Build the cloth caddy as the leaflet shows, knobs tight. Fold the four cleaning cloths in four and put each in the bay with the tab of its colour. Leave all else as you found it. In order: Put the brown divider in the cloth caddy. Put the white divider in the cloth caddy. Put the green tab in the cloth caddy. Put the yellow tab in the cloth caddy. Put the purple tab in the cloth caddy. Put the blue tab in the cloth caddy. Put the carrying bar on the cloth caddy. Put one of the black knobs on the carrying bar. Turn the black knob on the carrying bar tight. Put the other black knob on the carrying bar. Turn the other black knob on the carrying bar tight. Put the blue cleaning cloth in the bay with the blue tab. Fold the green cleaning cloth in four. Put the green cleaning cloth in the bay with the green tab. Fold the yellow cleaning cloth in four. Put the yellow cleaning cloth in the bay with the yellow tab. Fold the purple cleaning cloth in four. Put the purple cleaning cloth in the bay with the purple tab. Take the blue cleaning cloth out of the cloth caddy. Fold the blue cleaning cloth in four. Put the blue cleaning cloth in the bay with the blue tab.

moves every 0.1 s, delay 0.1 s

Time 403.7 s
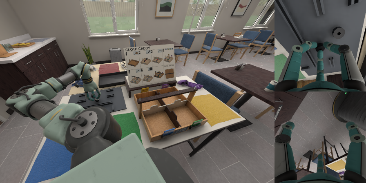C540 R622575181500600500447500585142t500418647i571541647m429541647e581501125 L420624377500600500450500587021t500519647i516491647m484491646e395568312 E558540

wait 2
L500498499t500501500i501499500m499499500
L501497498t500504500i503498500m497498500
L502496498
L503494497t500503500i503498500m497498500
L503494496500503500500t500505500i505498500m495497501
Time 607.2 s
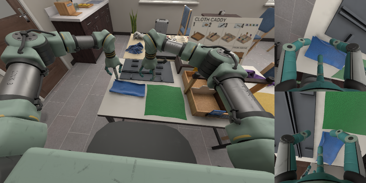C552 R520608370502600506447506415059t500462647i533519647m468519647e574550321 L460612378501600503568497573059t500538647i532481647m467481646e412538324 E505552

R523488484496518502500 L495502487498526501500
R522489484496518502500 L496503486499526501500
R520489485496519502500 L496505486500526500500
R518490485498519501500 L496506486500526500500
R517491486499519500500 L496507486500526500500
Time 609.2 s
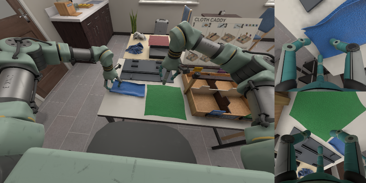C552 R543598352500600500400500493059t500462647i533519647m468519647e599552312 L456627364500600500599500487059t500538647i532481647m467481646e405543322 E505552

R504497495500505500500
hold
Li501500500
hold
Lt500501500m499500501
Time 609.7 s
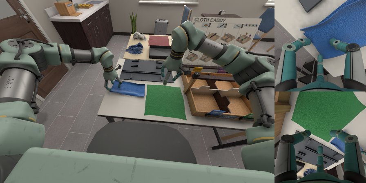C552 R544597351500600500400500500059t500462647i533519647m468519647e601552311 L456628365500600500599500487059t500538647i532481646m468481647e405544322 E505552

hold
Lm499499501
hold
Li501499500
R499499500
Lm498499500
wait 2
Li501500501
Lt500501500
hold
Lt500496499i495503499m504502500
L501500498t500487497i485509495m515508496
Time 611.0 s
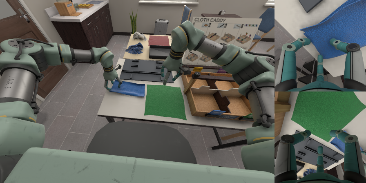C552 R544597351500600500400500500059t500462647i533519647m468519647e600552311 L456628365500600500599500487060t500538646i533481647m467481646e405544322 E505552

L502500498t500480494i475515490m524514491
L503500498t500478493i474515488m526515488
L503499498t500483494i481511491m519511491
L503498498t500512506i515491508m485492508
L503498498t500516508
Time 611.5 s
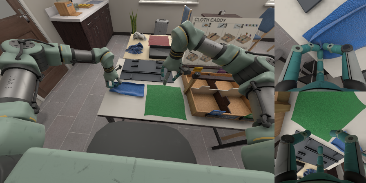C552 R544597351500600500400500500059t500462647i533519647m468519647e600552311 L456629364500600500599500487005t500514640i507496637m492496638e405544322 E505552

L503498498t500515507i519489509m482489509
L503499498t500504502i505497503m495496503
L503501498t500514502i498501499m501500500
R500499499 L503501498t500530501i486509494m513508495
L503501498t500496495i459524483m540524483
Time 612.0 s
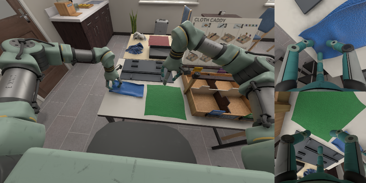C552 R544597351500600500400500500059t500462647i533519647m468519647e600552311 L457628364500600500599500487039t500532647i522487646m478487646e406544323 E505552

L503502498t500483492i458525479m542525479
L503501498i469518484m531518483
L503499499t500489496i472510483m528510482
L503498498i471507482m529506482
L503499498t500493498i470507480m530506480
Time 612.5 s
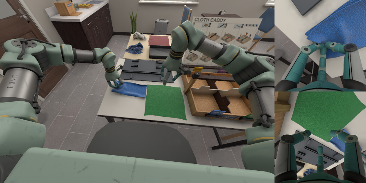C552 R544597351500600500400500500059t500462647i533519647m468519647e600552311 L458628364500600500599500487012t500524642i505508644m495508644e407544323 E505552

L503500498t500493498
L503500498t500492498
L504500498t500492497
Lm531506478
L504500498t500492497
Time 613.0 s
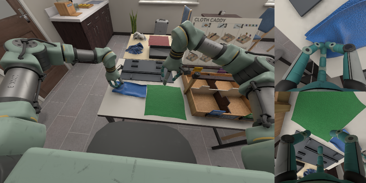C552 R544597351500600500400500500059t500462647i533519647m468519647e600552311 L460628364500600500599500488012t500523643i504508645m495509645e407544323 E505552

hold
L503501498
hold
L502501498
hold
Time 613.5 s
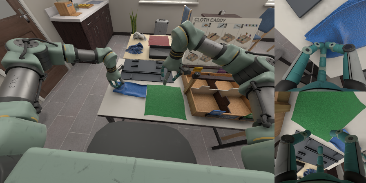C552 R544597351500600500400500500059t500462647i533519647m468519647e600552311 L461628364500600500599500488011t500523643i504507646m495509646e408544324 E505552

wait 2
L499500499
L498500499
L496500499
L494500499
L492500499
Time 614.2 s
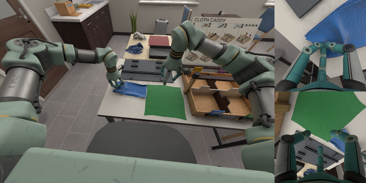C552 R544597351500600500400500500059t500462647i533519647m468519647e600552311 L460628364500600500599500487012t500523643i504508646m495509646e408544323 E505552

L491501499
L490501500
L490501500t500492497
L490500500
L491500499
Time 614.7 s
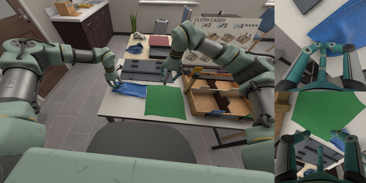C552 R544597351500600500400500500059t500462647i533519647m468519647e600552311 L457628364500600500599500487011t500522643i504507646m495509646e406544322 E505552

L492500499
L494500499
hold
L497500499
hold
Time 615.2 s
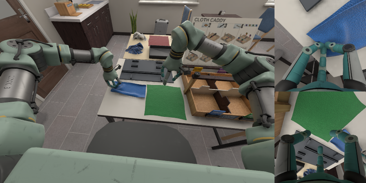C552 R544597351500600500400500500059t500462647i533519647m468519647e600552311 L455628364500600500599500487011t500522643i504507646m495509646e404544322 E505552

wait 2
L499499499i471509478m529508478
L499497499t500493498i480504485m521503485
L498494499t500497502i500493497m502492497
L498491499t500500504i514484501m486483501
Lt500502504i517483502m484483502
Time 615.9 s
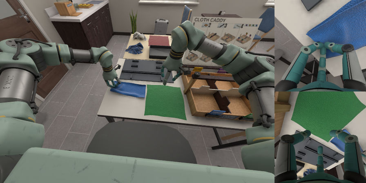C552 R544597351500600500400500500059t500462647i533519647m468519647e600552311 L455627364500600500599500487007t500520644i506504645m494505645e404543322 E505552

Li513487502m487487502
L500496499t500501500
hold
Li500499500
hold
hold
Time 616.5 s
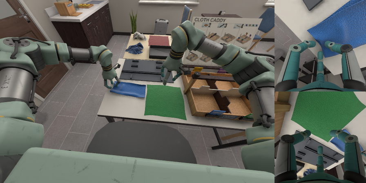C552 R544597351500600500400500500059t500462647i533519647m468519647e600552311 L454626364500600500599500488030t500523646i520488647m480489647e404542321 E505552

hold
L499493499t500502500i501499500m499499500
L497486498t500505500i504498500m496497500
L495477498t500506500i505497500m495497500
L492471497500499500500t500503500i504498500m497498500
L488468495500495500500t500504500i505498500m496497500
L484467492500490500500t500504500i504498500m496498500
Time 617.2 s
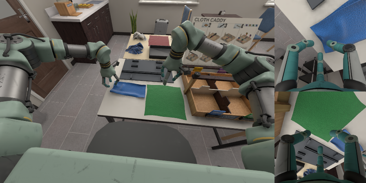C552 R544597351500600500400500500059t500462647i533519647m468519647e600552311 L452619364500600500599500488042t500529646i525485647m475486647e401538319 E505552

L479469489500485500500t500504500i504498500m496498500
L476471487500482500500t500504500i503498500m497498500
L473472485500480500500m497498500
L473473485500479500500t500503500i503498500m497498500
L472473484500478500500
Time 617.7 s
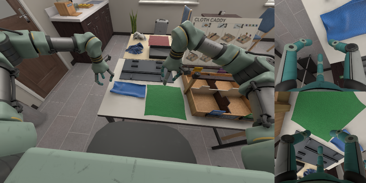C552 R544597351500600500400500500059t500462647i533519647m468519647e600552311 L443608360500600500599500511053t500535646i530483647m470483647e393532313 E505552

L473474484499478500500t500503500i503498500m497499500
L475476485499479500500m498499500
L478478487500481500500
L482482489500485500500
L485485491500489501500
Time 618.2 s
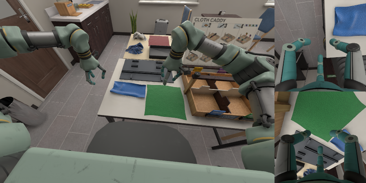C552 R544597351500600500400500500059t500462647i533519647m468519647e601552311 L434599355501600500593499536059t500538647i533481647m467481647e385529305 E505552

hold
L495493496
L499497498500499500500
L500498498500499500500
hold
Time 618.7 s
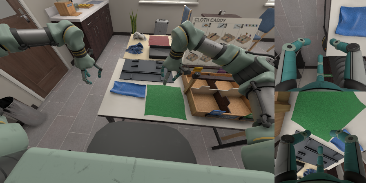C552 R544597351500600500400500500059t500462647i533519647m468519647e601552311 L432597354500600500591500541059t500538647i533481647m467481647e383528303 E505552

hold
R494500499t500499500i501500500m499500500
R487502500500501500500t500497500i503501500m497501500 L501498499
R476506502500502500500
R468509504500503500500t500497500i503502500m497502500
R460511505500503500500t500497500i503502500m497502500
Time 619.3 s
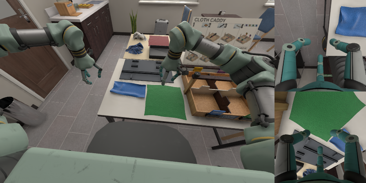C552 R540598351500600500400500501064t500460647i535520647m465520647e596553313 L432597354500600500591500542059t500538647i533481647m467481647e383528303 E505552

R455512505500503500500t500497500i503502500m497502500
R451513505500503500500t500496500i503502500m496502500
R449513505500503500500i503502500m497502500
R448514506500504500500t500496500i504502500m496502500
R448514506501504500500t500497500i503502500m497502500
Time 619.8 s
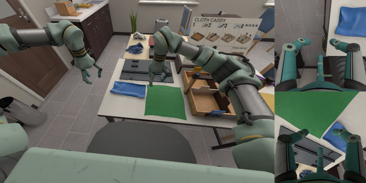C552 R524603353500600500400500505073t500455647i538522647m461522647e584556318 L432597354500600500591500542059t500538647i533481647m467481647e383528303 E505552

R448514506501504501500t500496500i504502500m496502500
R448514505501504501500t500496500i503502500m497502500
R449514505t500496500i504502500m496502500
R450514505500503500500t500496500i503502500m497502500e449505504
R455515505500503500500t500497500i503502500m497502500e451503503
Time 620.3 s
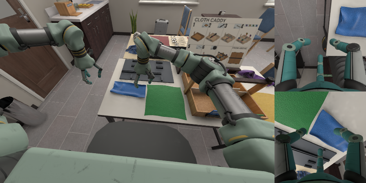C552 R503609356500600500401500510086t500449647i544525647m456525647e562560323 L432597354500600500591500542059t500538647i533481647m467481647e383528303 E505552

R459516504500503500500t500497500i503502500m497502500
R466517504
R471518503501502501500t500498500i502501500m498501500
R475518503501502501500
R477518502501502500500t500498500m498501500e470505497
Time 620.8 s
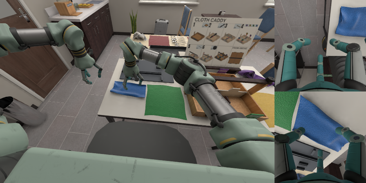C552 R488616358500600500401500513093t500445647i547527647m453527647e548562322 L432597354500600500591500542059t500538647i533481647m467481647e384528303 E505552

R479518501500502500500i501501500
R483517501500502500500
R488516501
R493515500
R497514499
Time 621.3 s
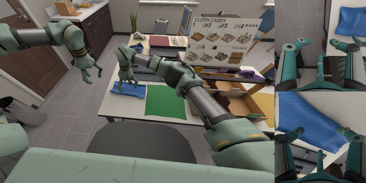C552 R481622359500600500401500516096t500444647i548528647m451528647e541564321 L432597354500600500591500542059t500538647i533481647m467481647e384528303 E505552

R500512499
R500510498
R501507499
R501505498
hold
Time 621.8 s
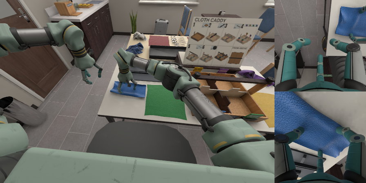C552 R480627359500600500401500516096t500444647i548528647m451528647e539567320 L432597354500600500591500542059t500538647i533481647m467481647e384528303 E505552

R501501498
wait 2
R501500499
Rt500503500i498498500m503499500
Rt500508500i490494500m510495500
R502500498t500501500i498499500m502499500
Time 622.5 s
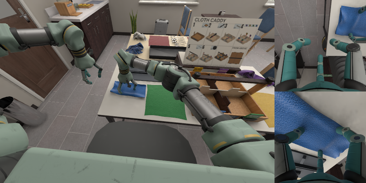C552 R480628360500600500401500516091t500447647i546526647m453527647e539568321 L432597354500600500591500542059t500538647i533481647m467481647e384528303 E505552

R502500498t500508499i490494499m511494499
Rt500500499i501501500m501500500
R502500498t500499500
Rt500499500i502501500m499500500
R502500498i501501500
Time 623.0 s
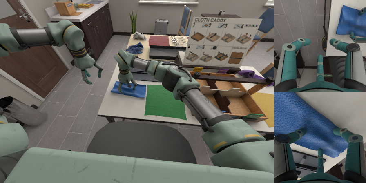C552 R480628360500600500401500516084t500449646i543525647m458525646e540568321 L432597354500600500591500542059t500538647i533481647m467481647e384528303 E505552

Rt500504500i496497500m504497500
Rt500510499i487492498m513492498
Rt500516498i479488496m521488496
Ri483491497m517490497
Rt500506499i492496498m508495498
R502498498t500497501i505502501m495503502
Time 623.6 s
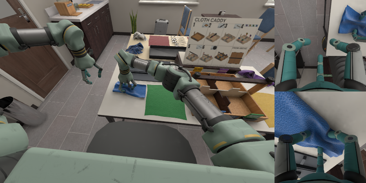C552 R481629359500600500401500516045t500465644i525515644m476514643e540568320 L432597354500600500591500542059t500538647i533481647m467481647e384528303 E505552

Rt500490502i513507503m486508503
Rt500489502i515508503m485509503
Rt500491501m487507502
Rt500496500i507504500m490506501
Rt500499500i505503500m492504501
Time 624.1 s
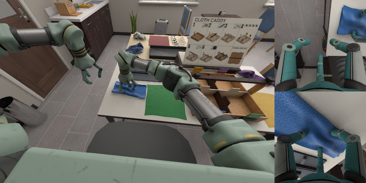C552 R481628359500600500401500516074t500454647i538522646m462522646e540568321 L432597354500600500591500542059t500538647i533481647m467481647e384528303 E505552

hold
Rt500502500i497498500m503499500
Rt500509499i488493498m513493498
Rt500503500i497498500m503498500
Rt500499500i501501500
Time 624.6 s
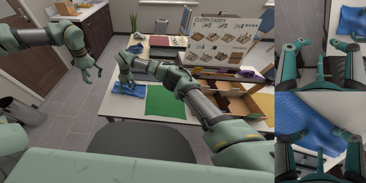C552 R481628359500600500401500516067t500458646i535520646m464521646e540568321 L432597354500600500591500542059t500538647i533481647m467481647e384528303 E505552

Rt500498501i503502501m498501501
Rm498501501
Rt500503500i496498500m504498500
R502500499t500509498i488493498m511494498
Rt500515496i482489495m518490495
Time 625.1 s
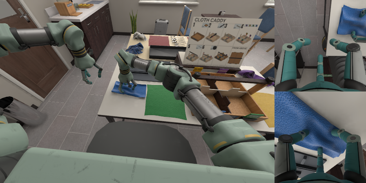C552 R481628359500600500401500516066t500458647i536521646m465520646e540568321 L432597354500600500591500542059t500538647i533481647m467481647e384528303 E505552

Rt500511498i487492497m513492497
Rt500505500i494497499m506497499
Rt500496501i504503502m496503502
Rt500491502i511507503m489507503
Rt500491502i512507503m487507503
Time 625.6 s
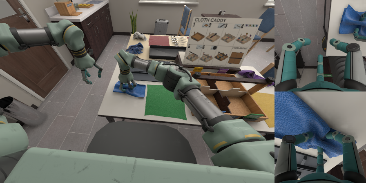C552 R481628359500600500401500516046t500466645i526515645m475515644e540568321 L432597354500600500591500542059t500538647i533481647m467481647e384528303 E505552

Rt500492502i509505502m489506502
Rt500495501i506503501m492504502
Rt500496501i505502501m494503502
Rt500498500m495503501
Rt500503499i496498499m503499499
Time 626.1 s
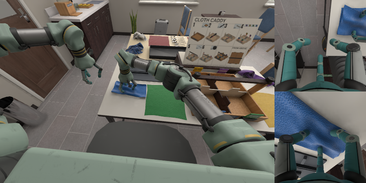C552 R481628359500600500401500516066t500458647i535520647m465520647e540568321 L432597354500600500591500542059t500538647i533481647m467481647e384528303 E505552

R502500499t500511498i487493497m512494497
Rt500517496i479488494m520489494
Rt500518495i479488492m521487492
Rt500511497i487493496m513492496
Rt500504500i497498501m503498501
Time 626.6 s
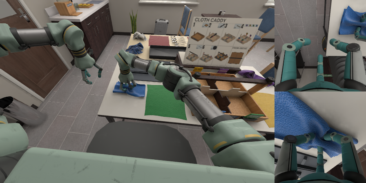C552 R481628359500600500401500516020t500478642i513508640m486508640e541568321 L432597354500600500591500542059t500538647i533481647m467481647e384528303 E505552

Rt500499502i503502503m498501503
R502498498t500494503i509505504m492505504
Rt500489503i514508504m487508504
Rt500488503i514508504m486508504
Rt500492501
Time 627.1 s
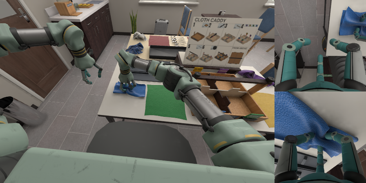C552 R482628359500600500401500516039t500470646i523513645m477513645e541568321 L432597354500600500591500542059t500538647i533481647m467481647e384528303 E505552

Rt500495500m494504501
Rt500497500i503502500m496503501
R501500499t500499500i503502500m496502500
Rt500502500i497498500m503498500
Rt500509498i488493497m512493497
Rt500517495i478487492m521488492
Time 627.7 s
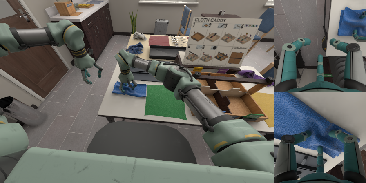C552 R482628359500600500401500516054t500464646i530517646m470517646e541568321 L432597354500600500591500542059t500538647i533481647m467481647e384528303 E505552

Rt500518494i477487490m522487490
Rt500510498i488493496m511493496
R501498498t500502500i498499500m502499500
Rt500494503i508505505m493505505
Rt500489504i516509506m486509506
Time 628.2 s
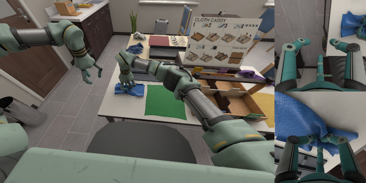C552 R482628359500600500401500516012t500481642i509505640m489506640e541568321 L432597354500600500591500542059t500538647i533481647m467481647e384528303 E505552

Rt500488504i517510506m484509506
hold
Rt500495501
Ri504502501m495503501
Rt500498500i503502500
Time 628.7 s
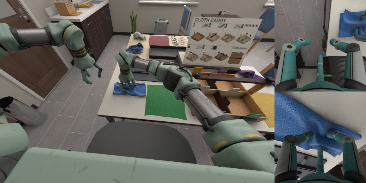C552 R482628359500600500401500516047t500468647i527515646m473515646e541568321 L432597354500600500591500542059t500538647i533481647m467481647e384528303 E505552

R502500499t500501500i501500500m499501500
Rt500504499i496498499m504498499
Rt500509498i488493497m511494497
Rt500514495i482490493m517490493
Rt500517494i479488490m521488490
Rt500510497i488493495m512493495
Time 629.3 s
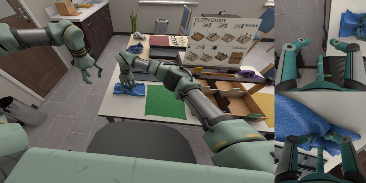C552 R482629359500600500401500516014t500482642i511506640m488507640e541568321 L432597354500600500591500542059t500538647i533481647m467481647e384528303 E505552

R502498498t500503501i498499501m502498501
Rt500498503i503502504m498502504
Rt500497502i503503503m497502503
Rt500495502i507504503m494504503
Rt500492503i510506504m490505504
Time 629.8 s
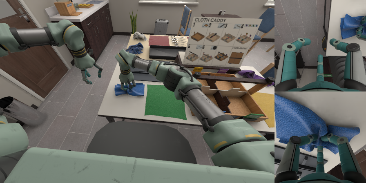C552 R482628359500600500401500516013t500483644i511506643m488507643e541568321 L432597354500600500591500542059t500538647i533481647m467481647e384528303 E505552

Rt500492503i510506504m490506504
Rt500493502m493504502
Rt500495501m495503501
Rt500498501i501501501m498501501
Rt500501500i499500500
Rt500506498i494496498m506497498
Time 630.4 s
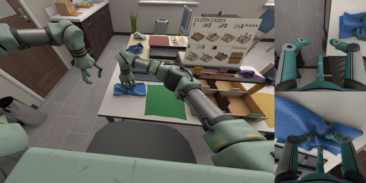C552 R482628359500600500401500516033t500474647i521512647m479512646e541568321 L432597354500600500591500542059t500538647i533481647m467481647e384528303 E505552

Rt500510496i489493495m511494495
R502500498t500514494i483490491m517490491
Rt500513495i485491492m515491492
Rt500512495i486492492m514492492
Rt500508497i490495495m510495495
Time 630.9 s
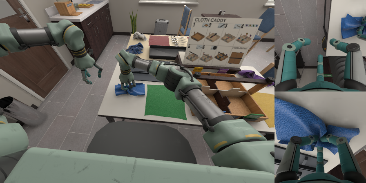C552 R482628359500600500401500516005t500487642i508504641m491505641e542568321 L432597354500600500591500542059t500538647i533481647m467481647e384528303 E505552

Rt500505498i493497497m507497497
Rt500506498i492496497m508496497
R502499499t500505498i493496497m507496497
Rt500511495i487493492m514493492
Ri487493492m514493492
Rt500513493i484491489m517491489
R502499498t500514493i483490489m518490489
Ri483490488m518490488
Ri482490488
Rt500515492
hold
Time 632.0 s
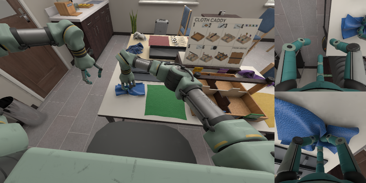C552 R483628359500600500401500516004t500489644i508504643m491505643e542568321 L432597354500600500591500542059t500538647i533481647m467481647e384528303 E505552

Rm519490487
R502500499
hold
hold
R502500498
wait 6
R502498498
R502496498
R502492498
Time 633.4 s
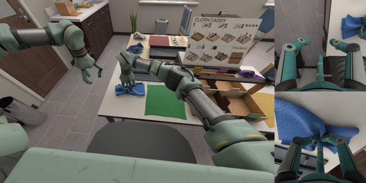C552 R483628359500600500401500516004t500489644i508504643m491505643e543568321 L432597354500600500591500542059t500538647i533481647m467481647e384528303 E505552

R501488498i481489487m519489487
R501484498
R501481498
R502481497t500516491
R502481497
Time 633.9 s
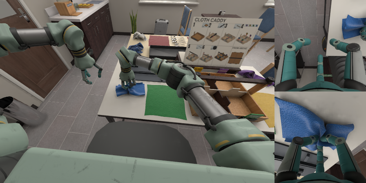C552 R483623359500600500401500516004t500488644i508504643m491505643e544565322 L432597354500600500591500542059t500538647i533481647m467481647e384528303 E505552

R502481497
R502480498
R502481498i481489486
R502483497
R501486498
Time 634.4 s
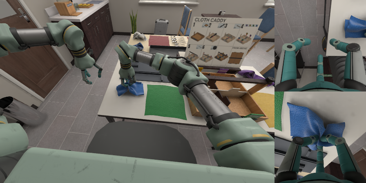C552 R484617358500600500401500516004t500488644i508504643m491505643e544561322 L432597354500600500591500542059t500538647i533481647m467481647e384528303 E505552

R501489498
hold
hold
hold
hold
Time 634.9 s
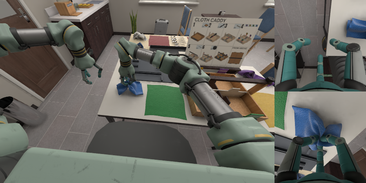C552 R484614358500600500401500516004t500488644i508504643m491505643e545559322 L432597354500600500591500542059t500538647i533481647m467481647e384528303 E505552

hold
hold
R502498498
hold
hold
